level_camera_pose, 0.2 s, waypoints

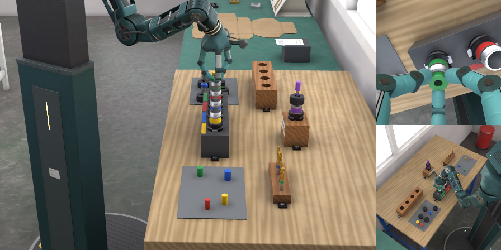R 83 708 1873, 0 100 -1, -80 0 -61, 20, tips 0 -18 152, 15 9 152, -16 9 152. Base. Camera 849, 0 42 91, 100 1 0
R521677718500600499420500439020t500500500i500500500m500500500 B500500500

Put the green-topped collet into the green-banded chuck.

R521677718500600499420500439026t500496500i503502500m497502500
